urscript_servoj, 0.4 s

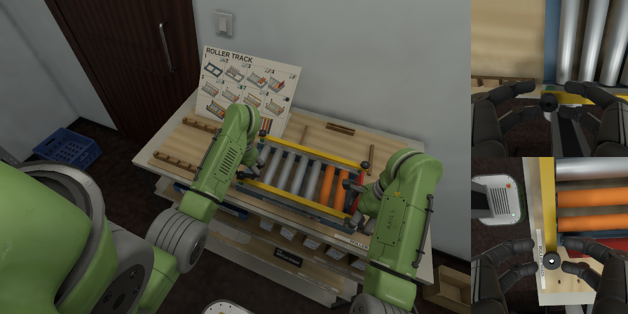R joints -1 -10 64 61 122 152 121, 501 -170 992, 0 9 -100, 100 -3 0, 37, tips 19 -27 130, 18 26 131, -18 24 129, -18 -24 129. L joints -1 -19 82 44 134 128 -134, 519 190 989, 9 0 -100, 2 -100 1, 37, tips 19 26 131, 18 -26 131, -18 -19 126, -18 21 127. Torso joints 797. Base. Head 24 52. Camera 101 31 1637, 56 25 -79, 41 -91 0
servoj([-0.0111, -0.1821, 1.1224, 1.0613, 2.1311, 2.6544, 2.1113]) # right
rq_move(180) # right
set_thumb([0.019, -0.027, 0.130]) # right
set_index([0.018, 0.026, 0.131]) # right
set_middle([-0.018, 0.024, 0.129]) # right
set_ring([-0.018, -0.024, 0.129]) # right
servoj([-0.0169, -0.3276, 1.4353, 0.7719, 2.3419, 2.2389, -2.3304]) # left
rq_move(181) # left
set_thumb([0.019, 0.026, 0.131]) # left
set_index([0.018, -0.026, 0.131]) # left
set_middle([-0.018, -0.019, 0.126]) # left
set_ring([-0.018, 0.021, 0.127]) # left
set_torso([0.797])
set_base([0.000, 0.000, 0.0000])
set_head([0.4202, 0.9067])

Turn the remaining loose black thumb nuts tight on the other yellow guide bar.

servoj([-0.0158, -0.2482, 1.3135, 0.8586, 2.0947, 2.6490, 1.1225]) # right
set_middle([-0.018, 0.026, 0.131]) # right
set_ring([-0.018, -0.026, 0.130]) # right
servoj([-0.0291, -0.2890, 1.3545, 0.8425, 2.1738, 2.3644, -1.4499]) # left
rq_move(182) # left
set_middle([-0.018, -0.026, 0.131]) # left
set_ring([-0.018, 0.027, 0.131]) # left
set_base([0.000, 0.000, -0.0001])
